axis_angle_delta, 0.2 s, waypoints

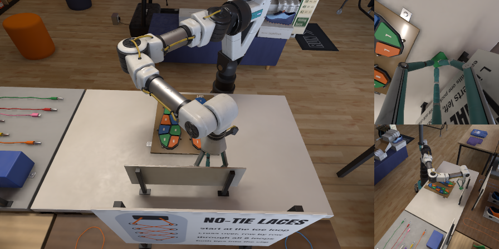R 429 -554 44, 6 -4 -100, 79 -60 7, 14, tips 0 -14 200, 12 6 200, -12 7 199. Base. Camera 642 -848 733, -48 41 -78, 62 78 3

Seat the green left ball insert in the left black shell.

position: 2.0 -0.6 -0.3; rotation: -0.53 -0.85 0.02 3.9; gripper: 1.5; thumb: 0.0 0.0 0.0; index: 0.0 0.0 0.0; middle: 0.0 0.0 0.0
base: 0.0 0.0 0.0
